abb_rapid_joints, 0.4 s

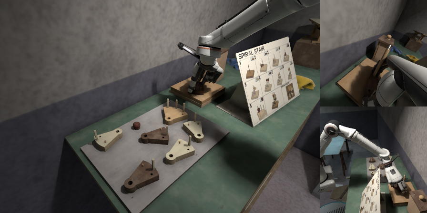R joints 24 36 93 -69 46 110, 668 -383 915, 28 -6 -96, -14 -99 2, 90, tips 23 12 177, 34 125 178, 9 122 178, -15 61 79, -31 59 72. Torso joints 530. Base. Camera 447 425 1349, 38 -73 -56, -89 -46 -1
MoveAbsJ [23.6,35.7,93.2,-69.2,45.9,110.5], vmax, fine, tool0;
g_MoveTo 90.5;
Set_thumb [23.0,11.7,176.9];
Set_index [34.4,124.7,178.2];
Set_middle [8.6,122.3,178.0];
Set_ring [-14.7,60.7,79.4];
Set_little [-31.3,59.4,72.1];
Set_torso [530.0];
Set_base [0.0,0.0,0.0];

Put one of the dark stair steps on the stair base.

MoveAbsJ [24.5,34.1,96.2,-69.2,38.4,108.3], vmax, fine, tool0;
g_MoveTo 75.7;
Set_thumb [22.7,36.6,175.0];
Set_index [30.4,109.2,178.1];
Set_middle [10.6,110.3,176.9];
Set_ring [-15.0,60.8,79.3];
Set_little [-30.6,59.2,72.5];
Set_base [0.1,0.1,0.0];
